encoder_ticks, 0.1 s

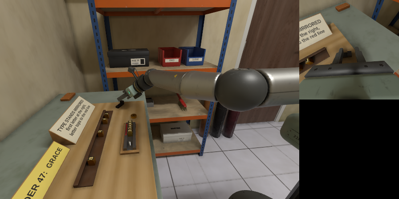R joints -6 90 -80 75 -45 -44 -63, 741 -405 63, 70 -40 -59, -50 -87 0, 37. Torso joints 531. Camera 653 271 376, -8 -89 -44, -99 10 -2
1980,3073,1139,2904,1534,1546,1326,37,531

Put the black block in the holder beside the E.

1982,3082,1144,2898,1544,1552,1321,37,531
